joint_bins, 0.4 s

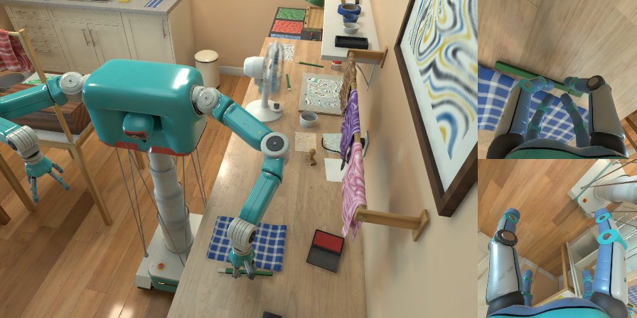R joints 63 66 -53 124 89 -96 -20, 373 -256 1100, 0 0 -100, 1 100 0, 126, tips 0 -73 123, 72 0 123, 0 72 123, -72 0 123. L joints 56 72 -72 79 -91 70 3, 478 480 953, 1 0 -100, 96 -27 0, 25, tips 0 23 122, 16 0 121, 0 -16 121, -16 0 121. Torso joints 572. Base. Camera 1046 593 2011, -71 -15 -69, -20 98 -1

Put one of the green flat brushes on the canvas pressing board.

128 128 128 128 128 128 128 255 128 128 128 128 128 128 128 128 128 128 128 128 126 128 128 129 127 127 110 56 128 128 128 129 128 129 128 126 129 126 128 129 128 128 128 128
